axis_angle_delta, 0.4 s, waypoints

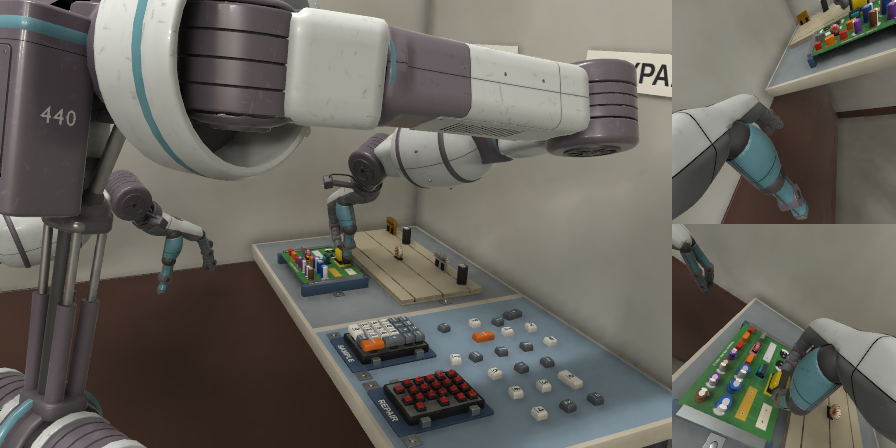R 614 38 67, 1 0 -100, 59 80 0, 18, tips 22 32 153, 23 83 155, 9 56 78. L 425 338 -13, 5 2 -100, -100 2 -5, 119, tips 21 14 152, 30 -130 154, 6 -130 154. Base. Camera -410 -621 528, 79 52 -32, 56 -83 2

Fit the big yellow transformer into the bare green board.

right position: 0.0 0.0 -0.4; rotation: 0.45 0.89 -0.05 0.7; gripper: 1.5; thumb: 0.0 -0.1 0.0; index: 0.0 -0.1 0.0; middle: 0.0 -0.1 0.1
left position: 0.0 0.0 0.0; index: 0.0 0.0 0.0; middle: 0.0 0.0 0.0
base: -0.1 0.0 0.0
